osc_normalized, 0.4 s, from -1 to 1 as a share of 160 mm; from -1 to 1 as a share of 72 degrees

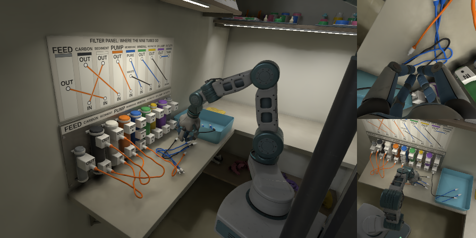R 550 -51 950, 33 -8 -94, 91 30 29, 14, tips 0 -17 157, 15 0 156, 0 16 156, -15 0 156. Base. Camera -102 664 1472, 64 -65 -40, -68 -72 8

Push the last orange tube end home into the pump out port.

[-0.020, -0.095, -0.177, -0.010, 0.087, -0.177, 0.77, 0.000, 0.000, 0.000, 0.000, 0.000, 0.000, 0.000, 0.000, 0.000, 0.000, 0.000, 0.000, 0.000, 0.000, 0.000]
